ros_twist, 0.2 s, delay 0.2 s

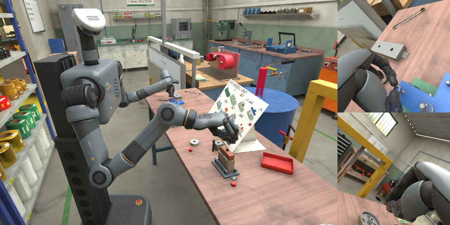R 607 -339 1117, 63 -13 -77, 75 -16 64, 0, tips 16 41 123, 24 52 125, 6 50 124, -13 41 61. L 392 585 903, 0 0 -100, -18 -98 0, 1, tips 18 -33 108, 25 -55 110, 6 -45 65, -13 -42 58. Base. Camera 426 -885 1485, -4 90 -44, 100 3 -3

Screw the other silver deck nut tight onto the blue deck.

right_twist: {linear: {x: 0.000, y: 0.000, z: 0.000}, angular: {x: 0.00, y: 0.00, z: 0.00}}
right_gripper: {position: 0.000}
right_thumb: {thumb_x: 0.000, thumb_y: 0.000, thumb_z: 0.000}
right_index: {index_x: 0.000, index_y: 0.000, index_z: 0.000}
right_middle: {middle_x: 0.000, middle_y: 0.000, middle_z: 0.000}
right_ring: {ring_x: 0.000, ring_y: 0.000, ring_z: 0.000}
left_twist: {linear: {x: 0.002, y: 0.001, z: -0.017}, angular: {x: 0.00, y: 0.00, z: 0.00}}
left_gripper: {position: 0.000}
left_thumb: {thumb_x: 0.000, thumb_y: 0.000, thumb_z: 0.000}
left_index: {index_x: 0.000, index_y: 0.000, index_z: 0.000}
left_middle: {middle_x: 0.000, middle_y: 0.000, middle_z: 0.000}
left_ring: {ring_x: 0.000, ring_y: 0.000, ring_z: 0.000}
cmd_vel: {linear: {x: 0.000, y: 0.000}, angular: {z: 0.00}}
